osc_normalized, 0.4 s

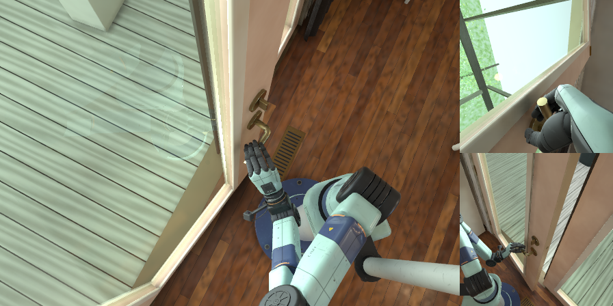R 249 239 912, 100 -2 -4, 4 32 95, 20, tips 16 28 124, 17 63 125, 4 64 125, -13 84 122, -27 87 110. Camera 12 363 1897, 24 -7 -97, -31 -95 -1

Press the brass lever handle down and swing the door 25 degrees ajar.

[-0.296, -0.152, 0.042, 0.065, 0.143, -0.120, 0.64, 0.000, 0.000, 0.000, 0.000, -0.007, -0.004, 0.000, 0.000, 0.000, 0.000, 0.000, 0.000, 0.000, 0.000, 0.000]
